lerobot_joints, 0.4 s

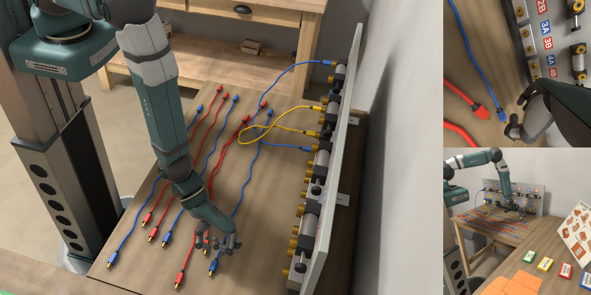R joints 30 70 102 -38 -44, 540 -297 46, 3 -50 -87, 100 5 0, 12, tips 18 28 106, 17 66 108, 6 43 74. Torso joints 862. Base. Camera 694 -741 874, -21 67 -71, 95 30 0
{"j1.pos": 30.5, "j2.pos": 69.5, "j3.pos": 102.0, "j4.pos": -37.8, "j5.pos": -43.9, "grip.pos": 13, "thumb_x.pos": 17.6, "thumb_y.pos": 27.7, "thumb_z.pos": 106.1, "index_x.pos": 17.3, "index_y.pos": 66.4, "index_z.pos": 107.5, "middle_x.pos": 6.0, "middle_y.pos": 43.2, "middle_z.pos": 74.1, "t1.pos": 861.6, "forward.pos": 0.0, "left.pos": 0.0, "turn_left.pos": 0.0}

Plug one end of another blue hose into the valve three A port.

{"j1.pos": 30.2, "j2.pos": 70.2, "j3.pos": 100.2, "j4.pos": -34.4, "j5.pos": -46.4, "grip.pos": 13, "thumb_x.pos": 17.6, "thumb_y.pos": 27.7, "thumb_z.pos": 106.0, "index_x.pos": 17.0, "index_y.pos": 66.0, "index_z.pos": 107.4, "middle_x.pos": 6.0, "middle_y.pos": 43.0, "middle_z.pos": 73.5, "t1.pos": 861.6, "forward.pos": 0.1, "left.pos": 0.0, "turn_left.pos": 0.0}
